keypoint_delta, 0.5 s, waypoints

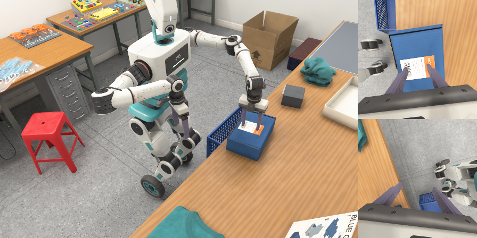R -41 901 924, 6 100 -5, -41 7 91, 105. L 309 963 993, 2 100 -2, 86 -3 -51, 65. Base. Camera 1058, -4 67 74, 100 6 0

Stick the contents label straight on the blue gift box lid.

R501500499500501501500500501 L470427520541486476499509501 B500500500
